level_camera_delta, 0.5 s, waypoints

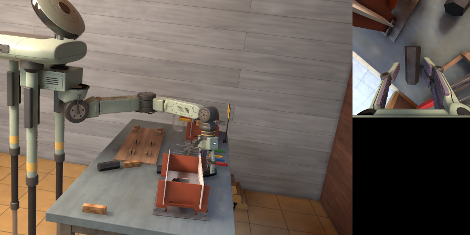R 210 621 1477, 10 99 -14, -57 17 80, 55. Base. Camera 659, 3 26 96, 99 -11 0

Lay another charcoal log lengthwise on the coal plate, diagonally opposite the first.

R500512500501500499473 B500500500
